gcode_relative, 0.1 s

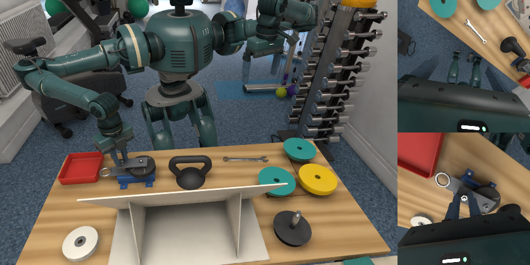R 331 -379 90, 1 1 -100, -29 96 1, 20. L 404 103 311, 0 0 -100, 0 -100 0, 110. Base. Camera 935 -423 655, -68 38 -63, 49 87 0

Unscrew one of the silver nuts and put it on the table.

T1 G91 G1 X-0.5 Y0.5 Z0.0 A0.0 B0.0 C-5.7 S27.4
